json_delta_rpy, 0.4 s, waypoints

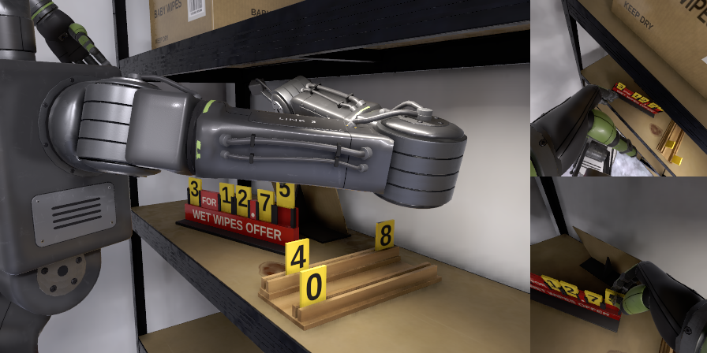R 473 -150 153, 7 47 -88, 100 -9 4, 0, tips 15 38 124, 24 53 125, 6 53 125, -10 42 56, -22 42 51. L 270 155 385, 15 -76 -63, -75 -50 43, 96, tips 15 12 123, 21 -106 124, 4 -106 125, -13 -107 122, -28 -104 102. Base. Camera -258 -628 318, 79 58 -18, 59 -81 -1

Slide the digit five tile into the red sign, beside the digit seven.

{"right": {"position": {"x": 0.7, "y": -0.1, "z": -5.0}, "thumb": {"thumb_x": 2.2, "thumb_y": 18.0, "thumb_z": -6.9}, "index": {"index_x": -2.3, "index_y": -9.5, "index_z": -3.8}, "middle": {"middle_x": -0.6, "middle_y": -9.5, "middle_z": -4.8}, "ring": {"ring_x": -0.5, "ring_y": -0.5, "ring_z": 0.7}, "little": {"little_x": 0.4, "little_y": 0.0, "little_z": -0.1}}, "left": {"position": {"x": 0.2, "y": 0.0, "z": -0.1}, "rotation": {"roll": 0.0, "pitch": -0.1, "yaw": 0.0}}, "base": {"forward": 0.0, "left": -0.1, "turn_left": 0.0}}
